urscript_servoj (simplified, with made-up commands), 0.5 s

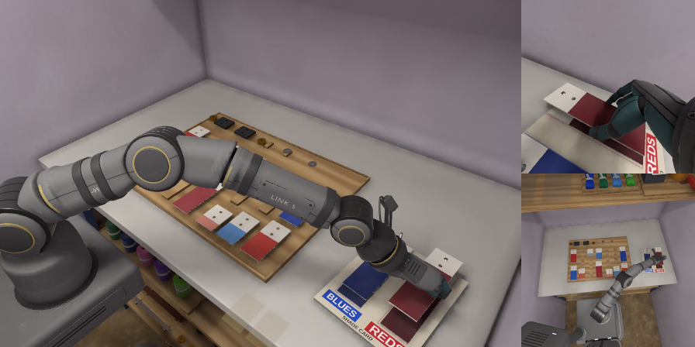R joints 41 63 -25 55 22 21 44, 474 -547 57, 47 -6 -88, -9 -100 1, 34, tips 13 7 104, 12 68 105, 5 38 53. Torso joints 515. Base. Camera -22 -612 651, 58 53 -62, 65 -76 -4
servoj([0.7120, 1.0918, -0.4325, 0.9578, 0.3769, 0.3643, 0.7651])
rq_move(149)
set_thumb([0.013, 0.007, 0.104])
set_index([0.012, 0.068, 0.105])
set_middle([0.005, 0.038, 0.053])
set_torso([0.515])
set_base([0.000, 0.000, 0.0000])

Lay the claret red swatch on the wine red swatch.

servoj([0.7145, 1.0991, -0.4301, 0.9552, 0.3779, 0.3586, 0.7639])
rq_move(198)
set_thumb([0.013, 0.023, 0.103])
set_index([0.013, 0.053, 0.103])
set_base([0.000, 0.000, 0.0001])
